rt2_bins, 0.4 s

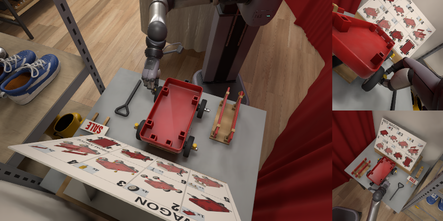R 459 -496 75, 22 4 -97, 89 -41 19, 2, tips 13 29 104, 13 49 105, 5 38 53, -9 37 47. Base. Camera 898 -479 653, -51 3 -86, 6 100 0

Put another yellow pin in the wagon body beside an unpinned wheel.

0 127 127 128 128 130 128 232 127 118 131 127 138 131 128 128 128 128 128 128 128 128 128
